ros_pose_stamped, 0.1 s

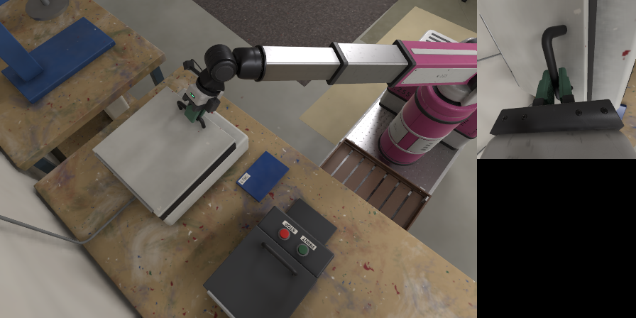R 808 -534 181, 54 -20 -82, -83 1 -55, 12. Camera 1055 -85 904, -29 -32 -90, -67 74 -5
pose: {position: {x: 0.8078, y: -0.5335, z: 0.1809}, orientation: {x: -0.651, y: 0.697, z: -0.268, w: 0.136}}
gripper: {position: 0.0118}

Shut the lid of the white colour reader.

pose: {position: {x: 0.8060, y: -0.5335, z: 0.1762}, orientation: {x: -0.654, y: 0.695, z: -0.271, w: 0.128}}
gripper: {position: 0.0000}
